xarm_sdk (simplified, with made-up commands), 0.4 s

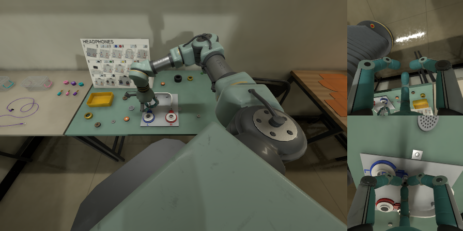R 497 -219 42, 0 0 -100, 44 -90 0, 15, tips 0 -16 132, 13 6 132, -14 6 132. L 314 370 200, 0 0 -100, 42 91 0, 22, tips 0 19 133, 17 -10 132, -17 -9 133. Base. Head -41 55. Camera 78 -46 584, 43 -37 -82, -66 -75 0
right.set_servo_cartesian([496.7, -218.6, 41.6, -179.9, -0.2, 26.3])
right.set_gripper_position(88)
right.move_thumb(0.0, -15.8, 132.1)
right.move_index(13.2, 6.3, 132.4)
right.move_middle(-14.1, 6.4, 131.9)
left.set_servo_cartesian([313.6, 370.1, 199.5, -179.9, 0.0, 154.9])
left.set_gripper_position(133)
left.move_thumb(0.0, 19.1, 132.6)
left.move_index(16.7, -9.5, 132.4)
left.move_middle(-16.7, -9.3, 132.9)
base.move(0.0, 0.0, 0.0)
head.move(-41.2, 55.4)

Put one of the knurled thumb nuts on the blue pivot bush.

right.set_servo_cartesian([496.2, -219.6, 36.9, -180.0, -0.2, -33.5])
right.set_gripper_position(4)
right.move_thumb(0.0, -6.2, 126.0)
right.move_index(3.8, 0.0, 126.2)
right.move_middle(-4.6, -0.9, 125.1)
left.set_servo_cartesian([314.1, 370.0, 199.4, -180.0, -0.1, 154.9])
left.set_gripper_position(134)
left.move_thumb(0.0, 18.1, 132.7)
left.move_index(16.8, -9.6, 132.4)
left.move_middle(-16.4, -9.1, 132.8)
base.move(0.0, -0.2, 0.0)
head.move(-41.0, 55.4)
